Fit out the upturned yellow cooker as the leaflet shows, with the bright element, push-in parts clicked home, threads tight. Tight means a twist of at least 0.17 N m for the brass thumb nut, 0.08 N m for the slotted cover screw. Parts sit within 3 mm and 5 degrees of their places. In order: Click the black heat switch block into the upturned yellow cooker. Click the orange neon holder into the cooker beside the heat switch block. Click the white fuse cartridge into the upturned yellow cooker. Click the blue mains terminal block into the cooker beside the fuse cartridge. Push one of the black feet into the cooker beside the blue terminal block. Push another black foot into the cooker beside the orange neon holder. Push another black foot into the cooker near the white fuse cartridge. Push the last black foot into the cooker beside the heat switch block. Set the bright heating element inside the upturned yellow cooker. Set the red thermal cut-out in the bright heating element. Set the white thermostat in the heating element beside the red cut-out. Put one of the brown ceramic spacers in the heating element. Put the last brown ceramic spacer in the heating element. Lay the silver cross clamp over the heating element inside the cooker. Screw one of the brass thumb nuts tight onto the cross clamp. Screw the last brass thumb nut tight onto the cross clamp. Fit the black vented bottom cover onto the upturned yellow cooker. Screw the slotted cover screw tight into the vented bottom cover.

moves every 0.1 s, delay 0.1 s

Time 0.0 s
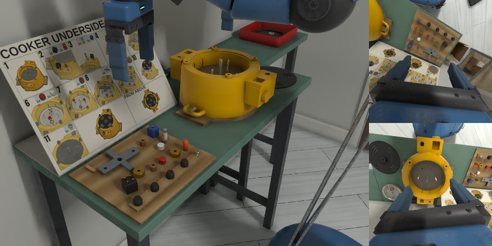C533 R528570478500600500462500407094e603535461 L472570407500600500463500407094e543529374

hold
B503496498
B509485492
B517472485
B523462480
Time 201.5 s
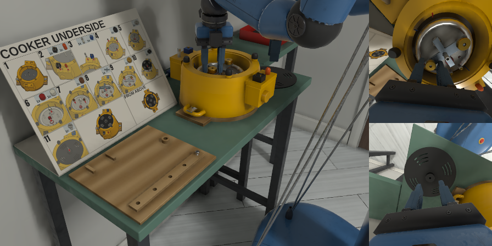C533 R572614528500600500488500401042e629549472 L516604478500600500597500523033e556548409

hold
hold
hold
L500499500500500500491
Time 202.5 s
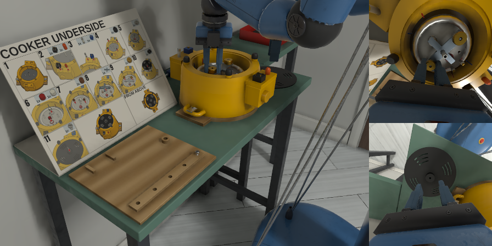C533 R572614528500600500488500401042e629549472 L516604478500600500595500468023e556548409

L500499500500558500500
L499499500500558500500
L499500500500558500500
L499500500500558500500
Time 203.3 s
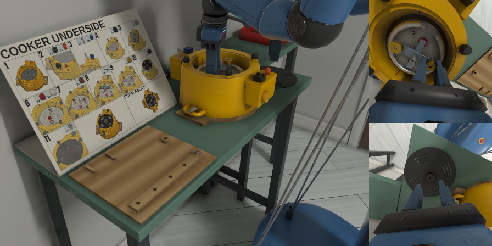C533 R572614528500600500488500401042e629549472 L516604478500600500449500414023e556548409

L499500501500558500500
L499500501500558500500
L499500501500558500500
L499500501500558500500
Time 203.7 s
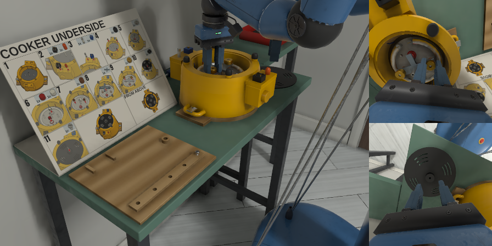C533 R572614528500600500488500401042e629549472 L516604478500600500401500485023e556548409

L500500501500558500500
L500500501500558500500
L500500501500558500500
L500500501500558500500
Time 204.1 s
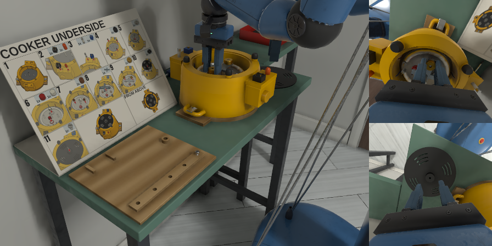C533 R572614528500600500488500401042e629549472 L516604478500600500426500567023e556548409

L500500501500558500500
L500500501500558500500
L501500501500558500500
L501500501500558499500
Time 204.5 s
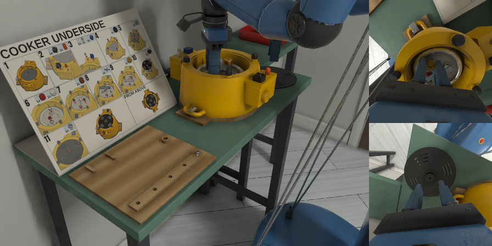C533 R572614528500600500488500401042e629549472 L516604478500600500506500600023e556548409

L501500500500558499500
L501500500500554500510
L501500500500533500500
L500500500500511500500
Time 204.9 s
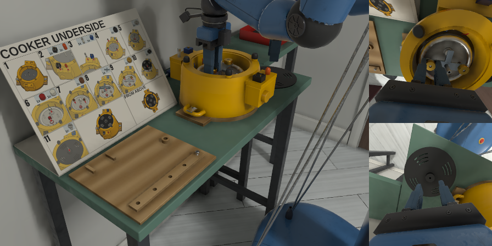C533 R572614528500600500488500401042e629549472 L516604478500600500570500571023e556548409

hold
hold
hold
L500499500500496500500
L500499500500476500500
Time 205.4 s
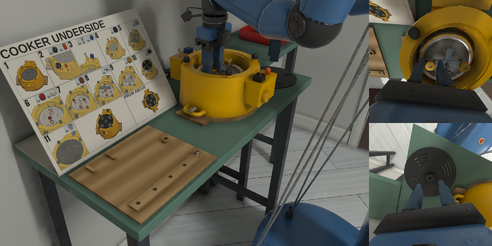C533 R572614528500600500488500401042e629549472 L516604478500600500571500571033e556548409

L500500500500454500500
L501500500500445500500
L500499500500443500500
L500499500500442500500
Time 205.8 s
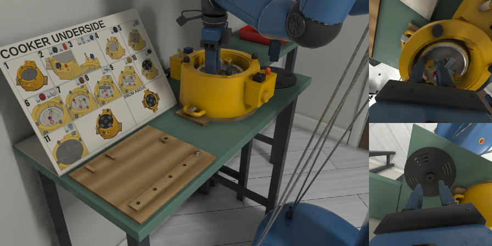C533 R572614528500600500488500401042e629549472 L516604478500600500500500600033e556548409

L500500500500442500500
L500500500500443500500
L500500499500443500500
L500499500500443500500
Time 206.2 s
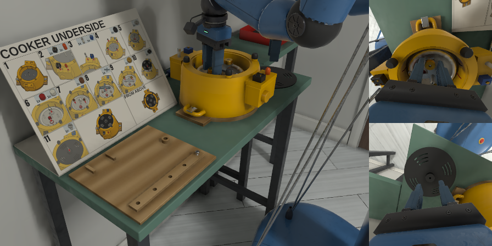C533 R572614528500600500488500401042e629549472 L516604478500600500430500571033e556548409

L500499500500443500500
L500500500500442500500
L501500500500442500500
L501500500500443500500
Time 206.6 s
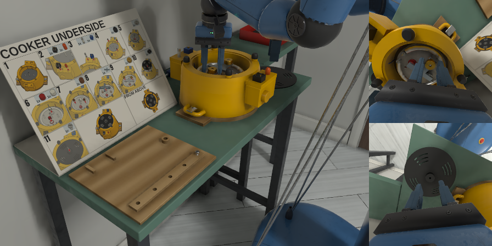C533 R572614528500600500488500401042e629549472 L516604478500600500400500491033e556548409

L500500500500443500500
L500500500500443500500
L500499500500443500500
L500499500500442500500
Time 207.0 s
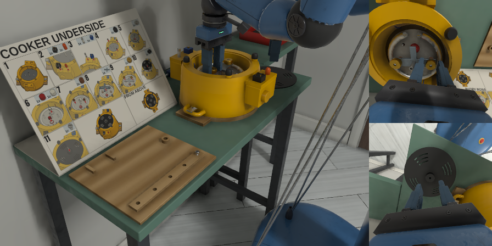C533 R572614528500600500488500401042e629549472 L516604478500600500443500418033e556548409

L500500500500442500500
L500500500500443500500
L500500500500443500500
L500500500500443500500
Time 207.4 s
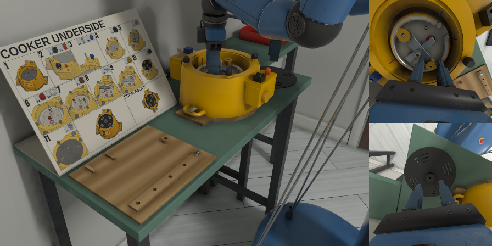C533 R572614528500600500488500401042e629549472 L516604478500600500527500404033e556548409

L500499500500443500500
L500499500500443500500
L500500500500443500500
L500500500500442500500
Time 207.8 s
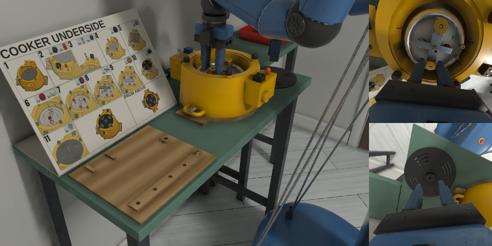C533 R572614528500600500488500401042e629549472 L516604478500600500591500460033e556548409

L500500500500446500485
L500500500500467500500
L500500499500489500500
hold
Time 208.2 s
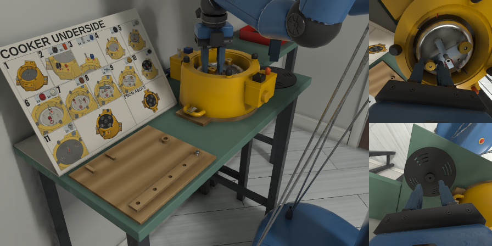C533 R572614528500600500488500401042e629549472 L516604478500600500598500521033e556548409

hold
L500499500
L500499500500500501491
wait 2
L500499500500524500500
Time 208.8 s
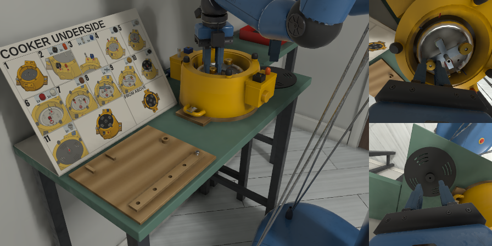C533 R572614528500600500488500401042e629549472 L516604478500600500598500521023e556548409

L500499500500548500500
L500499500500556500500
L500499500500557500500
L500499500501556500500
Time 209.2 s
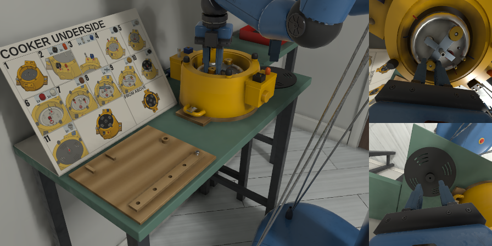C533 R572614528500600500488500401042e629549472 L516604478500600500589500454023e556548409

L500499500501556500500
L500500500500557500500
L500500500500557500500
L500500500500556500500
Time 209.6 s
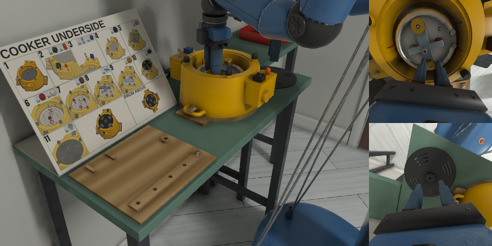C533 R572614528500600500488500401042e629549472 L516604478500600500523500403023e556548409

L500500500500556500500
L500500500500556500500
L500500501500557500500
L500500501500557500500
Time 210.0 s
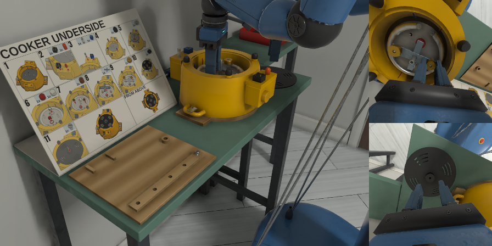C533 R572614528500600500488500401042e629549472 L516604478500600500433500426023e556548409

L500500501500556500500
L500500501500556500500
L500500501500557499500
L500500501500556499500
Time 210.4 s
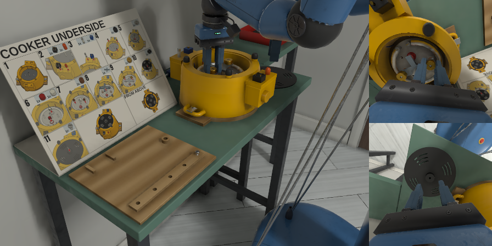C533 R572614528500600500488500401042e629549472 L516604478500600500400500493023e556548409

L500500501500554500500
L500500501501547500500
L500500501500539499500
L500500501500534500500
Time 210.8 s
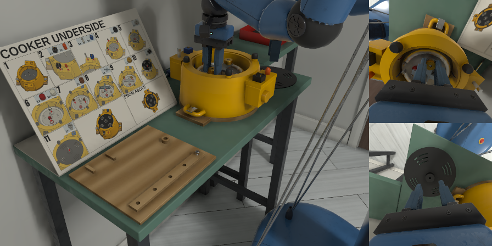C533 R572614528500600500488500401042e629549472 L516604478500600500423500563023e556548409

L500500501500533500500
L500500501500533500500
L500500501500534500500
L500499501500534500500
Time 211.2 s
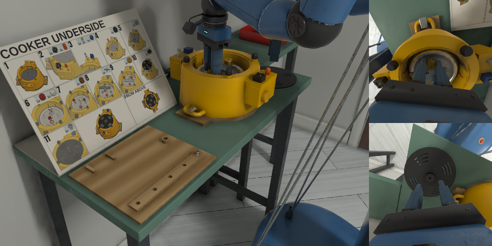C533 R572614528500600500488500401042e629549472 L516604478500600500463500593023e556548409

L500499501500534500500
L500499501501535500500
L500500500500489500500
hold
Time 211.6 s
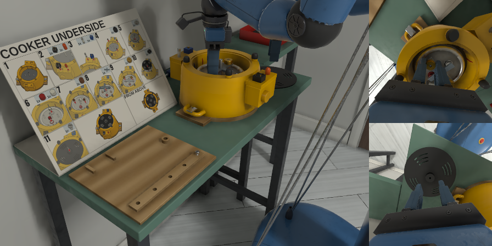C533 R572614528500600500488500401042e629549472 L516604478500600500504500600024e556548409

hold
hold
hold
L500500500500515500500
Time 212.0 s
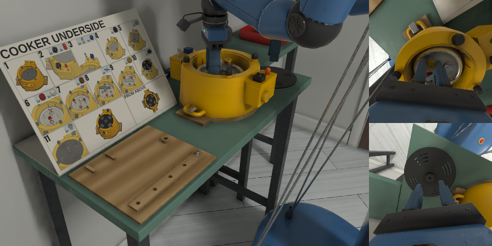C533 R572614528500600500488500401042e629549472 L516604478500600500487500599023e556548409

L500500500500532500500
L500500500500540500500
L500500500500538500500
L500500500500524500500
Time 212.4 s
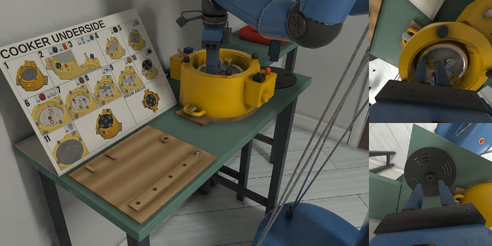C533 R572614528500600500488500401042e629549472 L516604478500600500535500594024e556548409

hold
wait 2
L501500500500501500510
hold
hold
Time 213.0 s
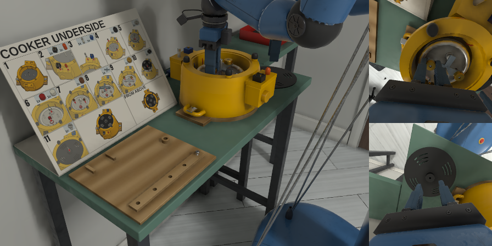C533 R572614528500600500488500401042e629549472 L516604478500600500541500591023e556548409

hold
hold
hold
R500504500 L499493500
R501512501 L499483500
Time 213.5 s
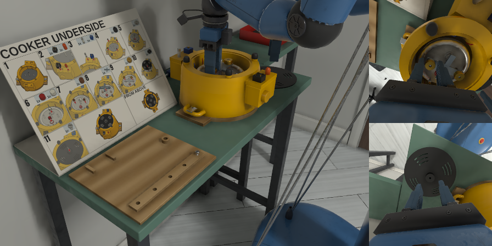C533 R572615528500600500488500401042e629549472 L516604478500600500542500591033e556548409

R502519501 L499475494500496500500
R501523500 L497473483500489500500
R500523500 L495479472500482500497
R500521500 L494489462500475500500
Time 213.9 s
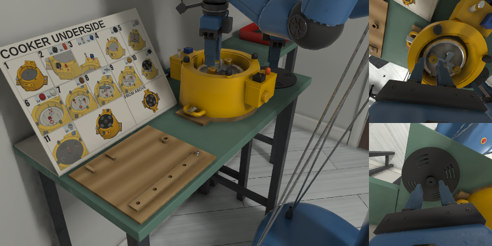C533 R572624528500600500488500401042e628550473 L515593473499600500531500595033e557549405

R500517499 L493499457499471500500
R500511499 L493508458499471500500
R500507500500500500460 L493514460500471500500
R500503501500500500460 L493519461500471500500
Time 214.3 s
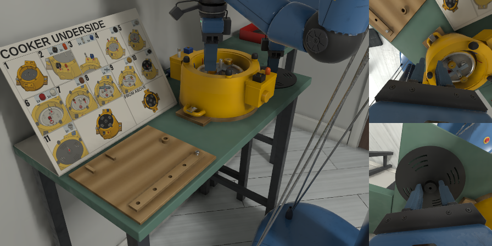C533 R572630528500600500488500401042e627550474 L512594455500600500489500599030e563551393

R500500500500500500460 L493521461499471500496
R500499500500500500465 L493521461500470500500
L493521461500470500500
L493522460499470500500
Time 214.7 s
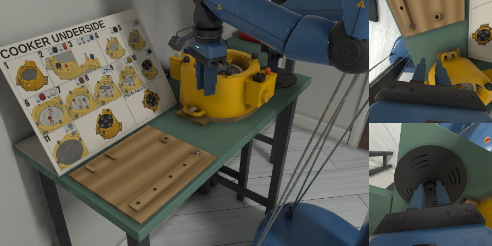C533 R572631528500600500488500401030e627550474 L509603437500600501445500584026e571551385

L493522460499471500497
L494521461500471501500
L494520466500474501500
L496518474499479500500
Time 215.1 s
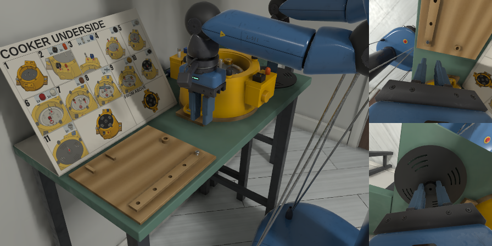C533 R572631528500600500488500401030e627550474 L506613420500600501414500551023e577551383

L497517484499487500500
L498517493
L499513498
L500506499
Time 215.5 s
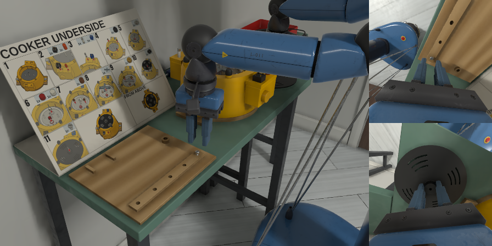C533 R572631528500600500488500401030e627550474 L505621414500600500407500537023e577551384

hold
hold
hold
hold
R500500499
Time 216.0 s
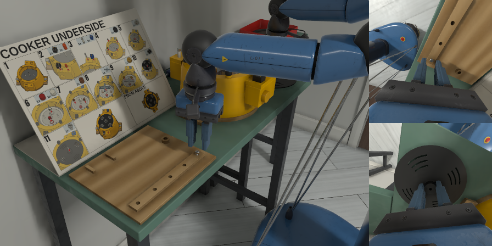C533 R572631528500600500488500401030e627550474 L505621414500600500407500537023e578550384

hold
R500500499
hold
hold
R500495500
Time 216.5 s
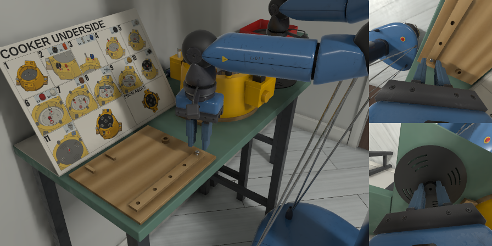C533 R572631528500600500488500401030e627550474 L505621414500600500407500537023e578550384

R500489500
R498478498
R495467495
R490459492
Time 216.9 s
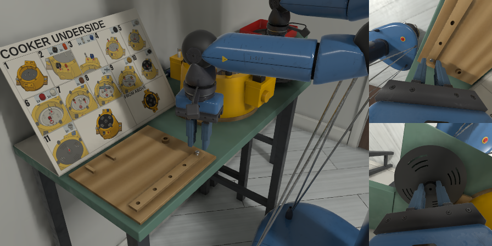C533 R571621527500600501488500401030e629550473 L505621414500600500407500537023e578550384

R487456488
R486455487
R484456486
R479460482500499500500
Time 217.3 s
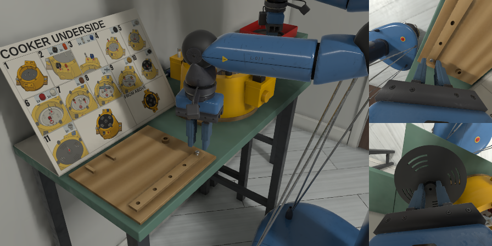C533 R565602521500600501488501401030e630550475 L505621414500600500407500537023e578550384

R474466478
R469475474
R465484471
R463492469499500500500
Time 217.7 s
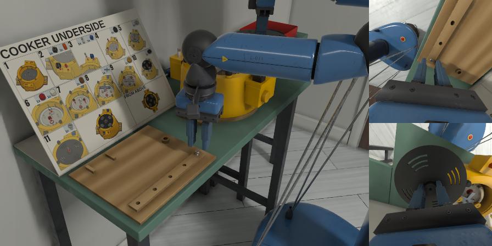C533 R552590510500600501489501401030e624551481 L505621414500600500407500537023e578550384

R462496468
R462497467
R462498467
R463498468
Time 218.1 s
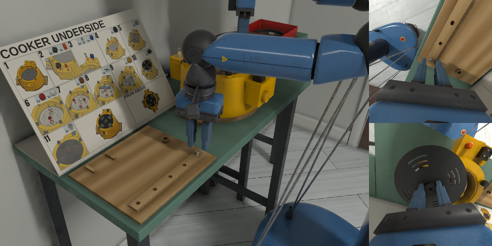C533 R535589496500600501489501401030e611551484 L505621414500600500407500537023e578550384

R465499471
R474504478
R484510486
R492511494
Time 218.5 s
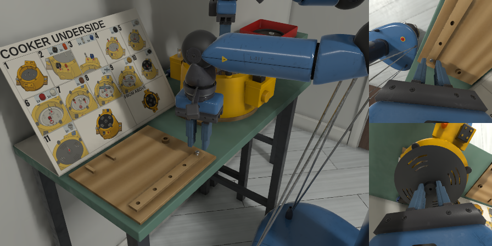C533 R523590486500600501489501401030e601550484 L504621414500600500407500537023e578550384

R498509499
hold
R500501500500499500500
R500500500
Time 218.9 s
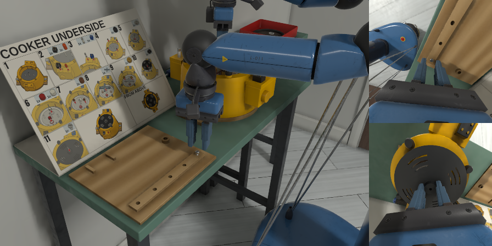C533 R523593486500600500489500401030e601550484 L505621414500600500407500537023e578550384

hold
hold
R501501501
hold
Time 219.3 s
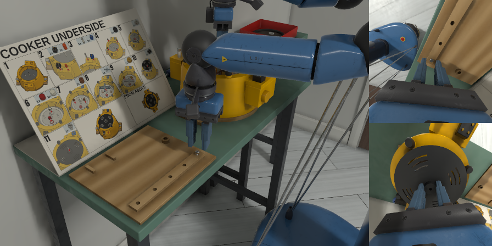C533 R523593486500600500490500401030e601550484 L505621414500600500407500537023e578550384

R501503500500500501500
R500504500
R500504500
R500504500
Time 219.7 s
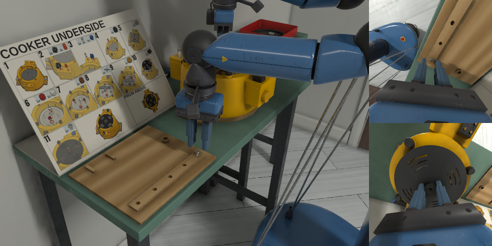C533 R523595486499600500490500401030e602550484 L505621414500600500407500537023e578550384

R500505500
R500505500
R500504500
R501504500
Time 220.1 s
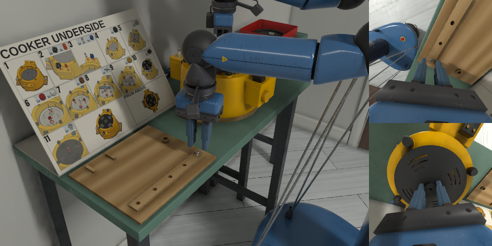C533 R523597486499600500490500401030e603550484 L505621414500600500407500537023e578550384

R501504500
R500504500
R500504500
R500504500
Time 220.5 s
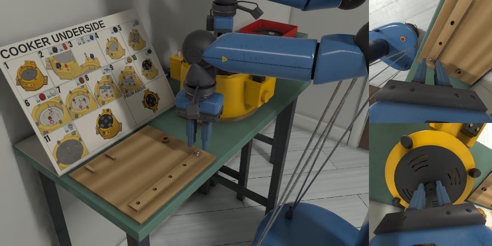C533 R523599486499600500490500401030e603550484 L505621414500600500407500537023e578550384

hold
R500502500
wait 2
R500501499
R500500499500500500510
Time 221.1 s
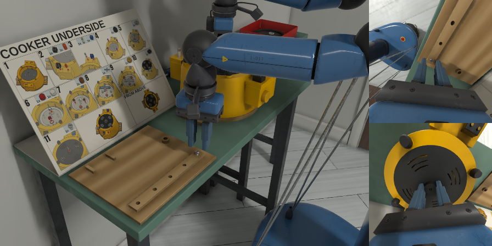C533 R523600486499600500490500401030e603550484 L505621414500600500407500537023e578550384

R500500499500500500508
hold
hold
hold
